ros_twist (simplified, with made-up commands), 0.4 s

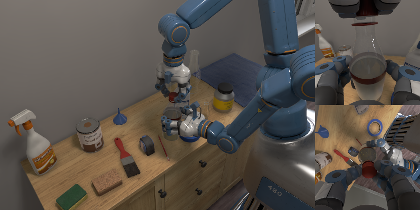R 271 -415 1019, 0 0 -100, -35 94 0, 20, tips 0 -22 116, 15 22 117, -16 21 118. L 272 -411 917, 13 -98 -13, -99 -13 -1, 57, tips 0 41 116, 15 -38 117, -16 -38 117. Camera 785 53 1552, -53 -55 -64, -71 70 -2

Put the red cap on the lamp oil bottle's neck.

right_twist: {linear: {x: -0.006, y: 0.002, z: -0.002}, angular: {x: 0.00, y: 0.00, z: -1.95}}
right_gripper: {position: 0.006}
right_thumb: {thumb_x: 0.000, thumb_y: 0.000, thumb_z: 0.000}
right_index: {index_x: 0.000, index_y: 0.000, index_z: 0.000}
right_middle: {middle_x: 0.000, middle_y: 0.000, middle_z: 0.000}
left_twist: {linear: {x: 0.000, y: 0.000, z: 0.000}, angular: {x: 0.00, y: 0.00, z: 0.00}}
left_gripper: {position: 0.042}
left_thumb: {thumb_x: 0.000, thumb_y: 0.000, thumb_z: 0.000}
left_index: {index_x: 0.000, index_y: 0.000, index_z: 0.000}
left_middle: {middle_x: 0.000, middle_y: 0.000, middle_z: 0.000}
